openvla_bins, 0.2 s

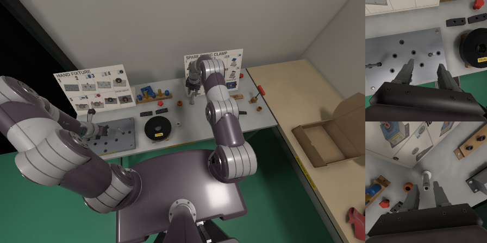R 71 -200 962, 0 47 89, 94 30 -16, 37. L -423 51 779, 6 9 99, 99 13 -7, 60. Base. Camera 882, 0 -46 -89

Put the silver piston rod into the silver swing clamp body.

128 131 133 129 129 129 101 128 128 128 128 128 128 163 128 128 128
